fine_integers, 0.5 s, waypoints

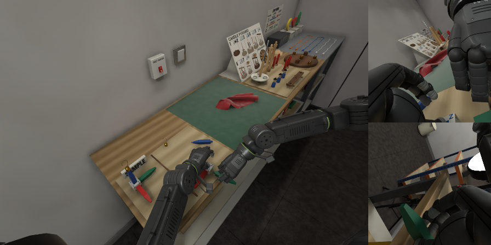R 414 64 880, 33 29 -90, -49 87 10, 11, tips 12 26 104, 20 49 105, 5 50 105, -9 35 47, -18 35 43. L 482 89 908, 21 -45 -87, -62 63 -47, 26, tips 14 -23 104, 20 -61 106, 5 -61 105, -9 -34 55, -18 -33 50. Camera 151 293 1460, 70 -25 -67, -40 -91 -7
41441,6408,88033,-6672,26379,2829,1115,1243,2603,10434,2035,4920,10523,511,5036,10503,-869,3523,4706,-1827,3514,4296,48153,8872,90839,-10817,28040,-7979,2564,1381,-2280,10387,1995,-6097,10581,538,-6110,10544,-872,-3374,5516,-1821,-3277,5018

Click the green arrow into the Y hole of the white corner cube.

41526,6348,88063,-6592,26351,2974,0,1428,3871,10046,1863,4294,10381,449,4581,10342,-791,3452,4758,-1767,3422,4383,48110,8907,90407,-10807,28049,-7951,4611,865,-287,10490,1994,-6102,10579,537,-6115,10541,-876,-3380,5520,-1799,-3271,5022
